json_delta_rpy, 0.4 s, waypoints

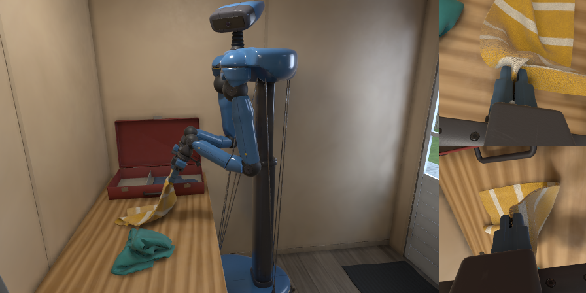R 394 -87 227, 49 0 -87, -87 0 -49, 2. L 394 114 226, 48 0 -88, 0 -100 0, 6. Base. Camera 298 1511 785, -11 -96 -27, -99 12 -2

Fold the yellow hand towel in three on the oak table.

{"right": {"position": {"x": -44.0, "y": -0.3, "z": -43.5}, "rotation": {"roll": 0.2, "pitch": 4.7, "yaw": 0.0}, "grip": 0.00}, "left": {"position": {"x": -44.8, "y": 0.0, "z": -42.6}, "rotation": {"roll": 0.4, "pitch": 4.5, "yaw": 0.3}, "grip": 0.08}}
